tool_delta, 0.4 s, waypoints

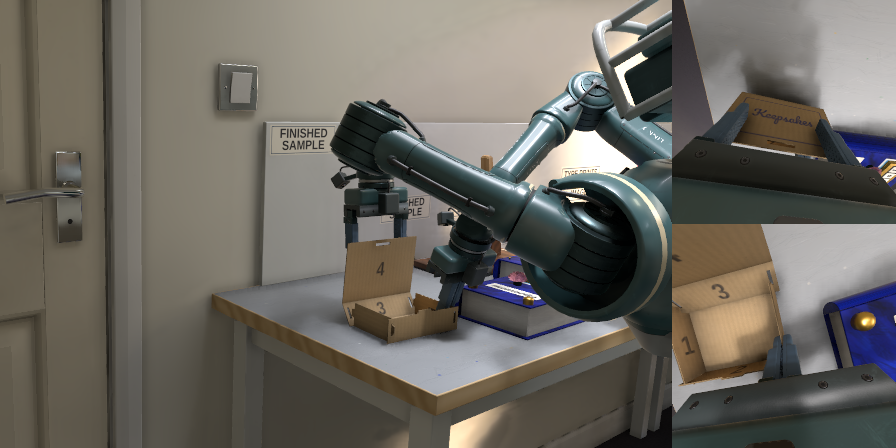R 207 370 1217, -19 94 28, 81 -1 59, 1. L 86 292 1264, 6 99 -8, 81 0 59, 94. Base. Camera 404, 1 19 98, 100 -5 0

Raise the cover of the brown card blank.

R502500501500500500499 L492500565499481500500 B500500500
